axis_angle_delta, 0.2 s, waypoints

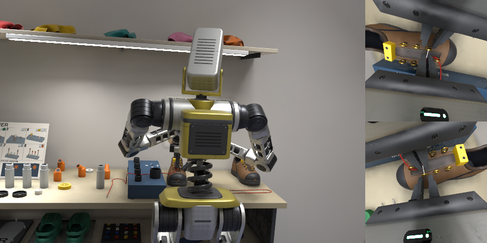R 452 -24 85, 20 63 -75, 98 -11 18, 13. L 453 18 99, 18 -2 -98, -98 10 -18, 4. Base. Camera -1253 268 554, 98 -15 -13, -15 -99 6

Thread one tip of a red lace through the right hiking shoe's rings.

right position: 0.0 0.0 0.0; rotation: 0.46 -0.64 -0.61 0.1
left position: 0.0 -1.0 -0.3; rotation: -0.86 -0.45 -0.25 0.2; gripper: 0.0
base: 0.0 0.0 0.0
